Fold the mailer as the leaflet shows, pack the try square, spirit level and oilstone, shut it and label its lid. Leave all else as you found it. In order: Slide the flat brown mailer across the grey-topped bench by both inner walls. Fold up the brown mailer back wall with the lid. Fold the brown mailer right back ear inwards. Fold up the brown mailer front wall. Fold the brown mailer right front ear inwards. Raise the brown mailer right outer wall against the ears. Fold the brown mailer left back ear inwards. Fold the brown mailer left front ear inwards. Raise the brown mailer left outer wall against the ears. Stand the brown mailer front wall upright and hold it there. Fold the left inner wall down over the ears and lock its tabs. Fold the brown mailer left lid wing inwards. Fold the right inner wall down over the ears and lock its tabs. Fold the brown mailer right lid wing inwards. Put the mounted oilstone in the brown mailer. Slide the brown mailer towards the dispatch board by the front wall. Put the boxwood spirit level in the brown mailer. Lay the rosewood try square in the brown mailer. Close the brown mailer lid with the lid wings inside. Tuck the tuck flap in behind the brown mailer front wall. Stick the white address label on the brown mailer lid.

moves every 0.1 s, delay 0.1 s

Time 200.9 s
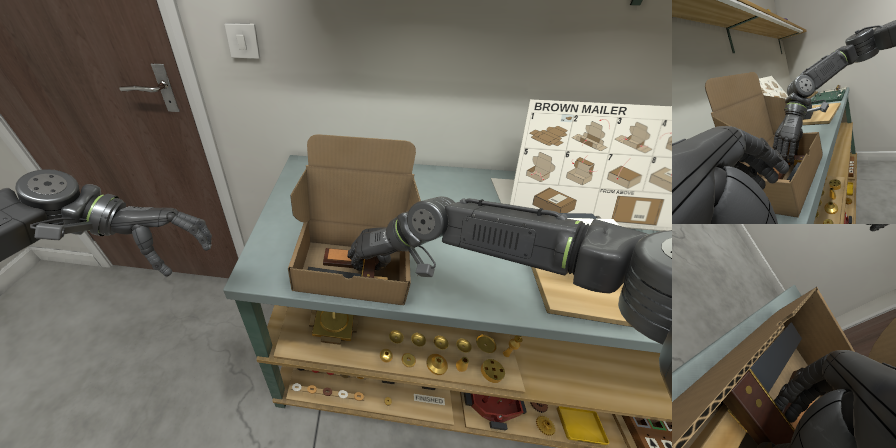C542 R518629359503597524401500512029t513519604i518561605m503561605r489558602l477558592e588563295 L438596335552579467419533452061t512497605i518424605m503424605r490423602l477422591e378563269 E507542

Rl500505500
hold
hold
R501487498 L506499511500495500500
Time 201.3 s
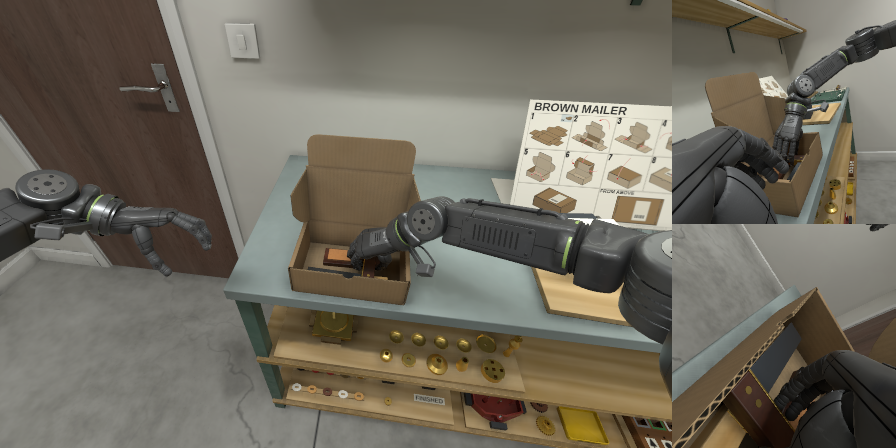C542 R518629359503597524401500512032t513517604i518561605m503561605r489561602l477563592e588563295 L438596335552579467419533452061t512497605i518424605m503424605r490423602l477422591e378563269 E507542

R500474495t500501500 L511499525500490500500
R500461487 L518499541500484500500
R500457478499501501500e517470492 L522499550501480500500e510508516
R502461474497506505500e521473488 L523499554501478500500
